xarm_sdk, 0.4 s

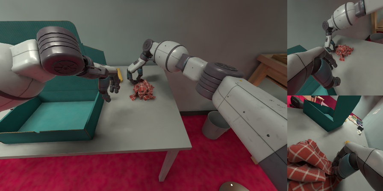R 922 -11 20, 0 -2 -100, -13 99 -2, 0, tips 21 52 151, 30 69 154, 6 69 153. L 627 100 168, 1 0 -100, -94 35 -1, 39, tips 21 -28 153, 30 -88 155, 6 -88 155. Base. Head -5 42. Camera 246 -7 490, 74 -7 -67, -9 -100 0
right.set_servo_cartesian([922.4, -10.6, 19.6, -178.7, -0.2, -172.6])
right.set_gripper_position(0)
right.move_thumb(21.5, 51.7, 151.0)
right.move_index(29.6, 69.3, 153.5)
right.move_middle(6.3, 68.8, 152.8)
left.set_servo_cartesian([626.9, 99.7, 168.1, -179.6, 0.3, -110.4])
left.set_gripper_position(278)
left.move_thumb(21.2, -28.4, 153.3)
left.move_index(29.8, -87.8, 154.6)
left.move_middle(5.8, -87.9, 154.7)
base.move(0.0, 0.0, 0.0)
head.move(-5.1, 42.0)

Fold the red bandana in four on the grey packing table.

right.set_servo_cartesian([922.7, -12.1, 35.1, -178.5, -0.2, -172.6])
right.move_thumb(24.7, 72.6, 142.0)
right.move_index(29.3, 55.0, 148.1)
right.move_middle(6.5, 63.5, 150.5)
left.set_servo_cartesian([627.6, 99.6, 167.6, -179.7, 0.3, -110.4])
left.set_gripper_position(280)
left.move_thumb(21.4, -28.4, 153.3)
left.move_index(29.8, -87.4, 154.6)
left.move_middle(5.9, -87.5, 154.7)
head.move(-5.2, 41.9)
